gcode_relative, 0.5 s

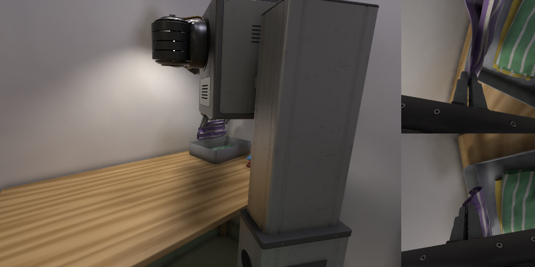R 791 -137 193, 42 25 -87, -75 -45 -49, 3. L 679 44 193, 42 25 -87, -75 -45 -49, 4. Base. Camera -475 297 391, 96 -20 -21, -20 -98 2

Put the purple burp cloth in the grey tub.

T1 G91 G1 X-22.1 Y-13.0 Z-65.6 A-4.2 B7.3 C-0.4 S0.0
T2 G91 G1 X-21.1 Y-12.4 Z-66.0 A-4.3 B6.8 C-0.5 S0.0
